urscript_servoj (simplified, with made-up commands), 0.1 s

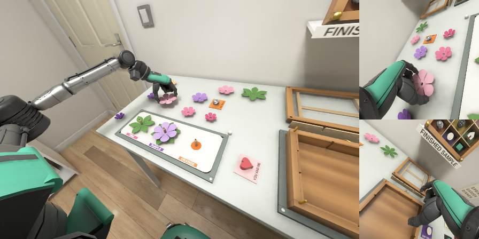R joints 126 73 -83 130 -101 86 -122, 481 -216 970, 0 0 -100, 100 -1 0, 57, tips 15 -2 124, 15 96 125, 6 43 74, -10 40 66, -22 39 59. L joints 100 81 -79 94 109 -61 -33, 562 376 855, 2 -2 -100, -75 66 -2, 44, tips 15 -5 125, 15 -86 125, 6 -43 71, -9 -40 63, -21 -39 57. Torso joints 128. Base. Head 31 30. Camera 203 47 1163, 57 45 -69, 50 -86 -15
right: servoj([2.1938, 1.2680, -1.4523, 2.2734, -1.7587, 1.4973, -2.1307])
right: rq_move(104)
right: set_thumb([0.015, -0.002, 0.124])
right: set_index([0.015, 0.096, 0.125])
right: set_middle([0.006, 0.043, 0.074])
right: set_ring([-0.010, 0.040, 0.066])
right: set_little([-0.022, 0.039, 0.059])
left: servoj([1.7435, 1.4186, -1.3871, 1.6473, 1.9096, -1.0597, -0.5813])
left: rq_move(137)
left: set_thumb([0.015, -0.005, 0.125])
left: set_index([0.015, -0.086, 0.125])
left: set_middle([0.006, -0.043, 0.071])
left: set_ring([-0.009, -0.040, 0.063])
left: set_little([-0.021, -0.039, 0.057])
set_torso([0.128])
set_base([0.000, 0.000, 0.0000])
set_head([0.5442, 0.5186])

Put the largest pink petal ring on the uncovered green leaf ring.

right: rq_move(103)
right: set_thumb([0.015, -0.003, 0.124])
right: set_little([-0.021, 0.039, 0.058])
left: servoj([1.7595, 1.5435, -1.3652, 1.7988, 1.8243, -1.0532, -0.3710])
left: rq_move(148)
left: set_thumb([0.015, -0.008, 0.125])
left: set_index([0.015, -0.083, 0.125])
left: set_ring([-0.010, -0.040, 0.062])
set_base([0.000, 0.000, 0.0001])
